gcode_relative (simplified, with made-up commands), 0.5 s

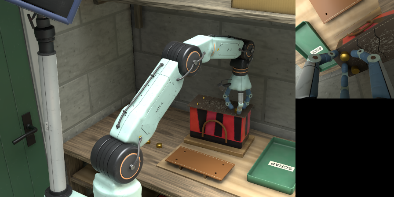R 622 -106 209, 0 1 -100, 85 53 0, 37, tips 0 -27 147, 23 13 146, -23 13 146. Base. Camera -788 -693 990, 73 53 -44, 57 -82 -5

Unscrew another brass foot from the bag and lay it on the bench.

G91 G1 X0.1 Y0.2 Z0.3 A-0.1 B0.2 C-62.6 S37.3
